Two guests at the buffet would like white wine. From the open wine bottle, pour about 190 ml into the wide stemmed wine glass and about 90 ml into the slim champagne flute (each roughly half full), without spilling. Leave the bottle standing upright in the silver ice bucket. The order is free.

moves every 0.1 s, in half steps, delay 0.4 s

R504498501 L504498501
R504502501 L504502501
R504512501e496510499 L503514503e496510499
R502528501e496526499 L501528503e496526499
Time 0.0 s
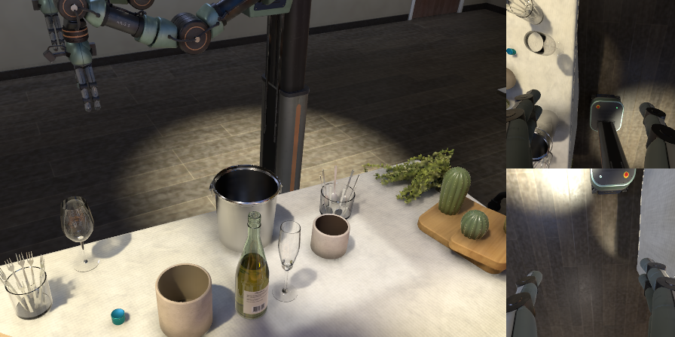C533 R335637656500600500548500412126t500425646i512574647m488574647e402606692 L392637551500600500453500588126t500575645i512426647m488426647e458606587

R502540501e496536499 L501540503e496536499
R502548501e500540500 L502546501e498538499
R503552503e500542500 L504552501e500542500
R503544503e498538499 L504544501e498538499
R504536501e496534499 L504538501e496534499
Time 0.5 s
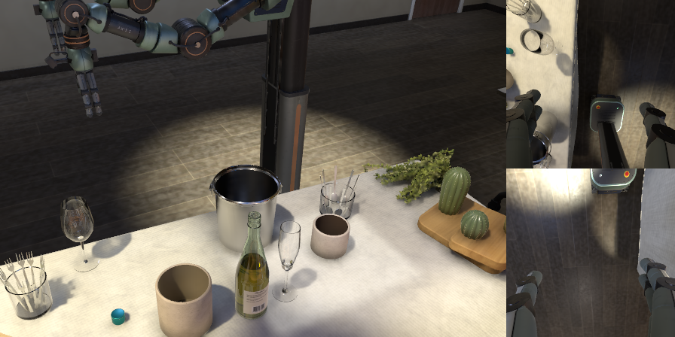C533 R336642656500600500548500412126t500425646i512574647m488574647e402610692 L392642552500600500453500588126t500575645i512426647m488426647e458610587

R504536501e496534499 L504536501e498534499
R502536501e496534499 L504536501e496534499
R502538501e496534499 L501536503e496534499
R502540501e498536499 L501540503e498536499
R503536503e498534499 L502536501e496534499
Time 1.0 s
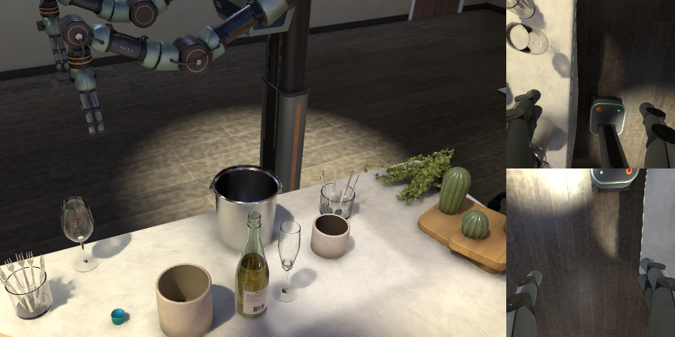C533 R336655656500600500548500412126t500425646i512574647m488574647e402622692 L392655551500600500453500588126t500575645i512426647m488426647e458622587

R503524503e496530499 L504524501e495528496
L504508501
hold
hold
hold
